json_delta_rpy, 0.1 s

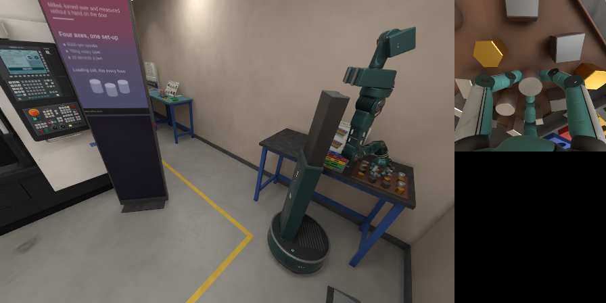R 409 145 35, 0 0 -100, -94 35 0, 35, tips 0 -26 152, 23 13 152, -22 13 151. Base. Camera -509 -1096 775, -17 85 -50, 97 22 4

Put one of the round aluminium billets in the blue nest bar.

{"arm": {"position": {"x": -0.1, "y": 0.0, "z": 1.3}, "grip": 0.13}}
